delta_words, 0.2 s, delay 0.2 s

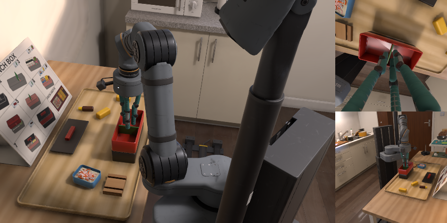R -82 744 928, 0 100 0, -81 0 58, 19. Base. Camera 1672, 4 59 80, 100 -7 0

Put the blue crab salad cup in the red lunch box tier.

R left 16 up 26 near 27 cw 2 open 40 B500500500
